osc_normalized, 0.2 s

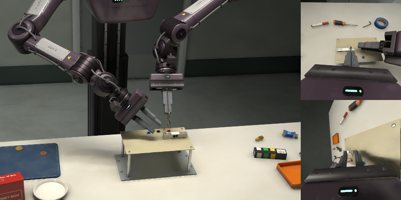R 635 -77 149, 48 67 -57, -7 -62 -78, 22. L 602 -19 179, 69 -18 -70, -28 -96 -2, 1. Camera 1874 -632 1006, -80 35 -49, 36 93 6

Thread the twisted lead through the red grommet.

[0.000, 0.000, 0.000, 0.000, 0.000, 0.000, 0.60, 0.000, -0.005, -0.010, 0.000, 0.000, 0.000, 1.00]
